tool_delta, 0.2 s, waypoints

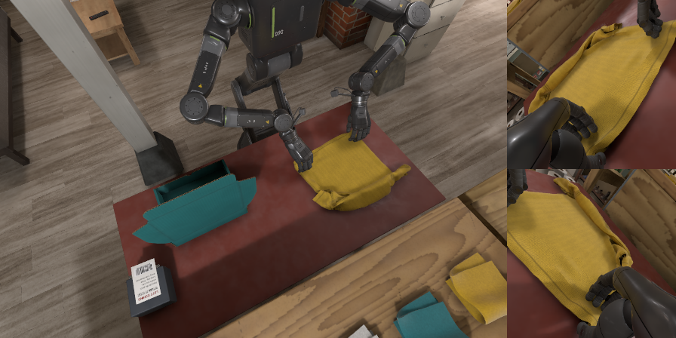R 151 916 530, 0 100 0, 72 0 -69, 32, tips 15 22 124, 21 70 125, 4 68 125, -13 67 122, -28 72 109. L 374 915 662, 0 100 0, -11 0 99, 30, tips 15 -24 125, 21 -69 125, 4 -68 125, -13 -68 121, -27 -72 109. Base. Camera 932, -4 88 48, 100 5 0

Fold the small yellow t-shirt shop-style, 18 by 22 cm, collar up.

R500500501500500500493t500503500i500496500m500495500r500494500l500495500 L500500501500500500491t500495500i500505500m500505500r500505500l500505500 B500500500
